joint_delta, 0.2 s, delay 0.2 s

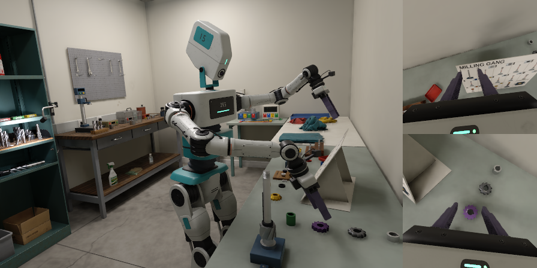R joints 72 28 -80 64 -102 57 -7, 663 -137 849, 34 30 -89, 66 -75 0, 74. L joints 91 60 -64 95 -106 95 38, 570 381 1120, 47 7 -88, 14 -99 0, 48. Torso joints 376. Base. Camera 938 -1065 1325, -65 73 -19, 75 65 -7

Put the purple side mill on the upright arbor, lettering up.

R481498499482500479481500 B500500500
